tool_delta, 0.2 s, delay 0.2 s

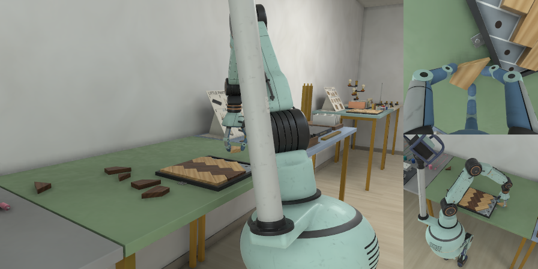R 137 280 1322, 2 100 1, -99 1 10, 46, tips 0 -36 146, 23 16 145, -23 16 145. Base. Camera 1130, 0 17 99, 100 -2 0

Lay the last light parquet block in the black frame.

R614471499493501482485t500510498i498493498m502493498 B500500500
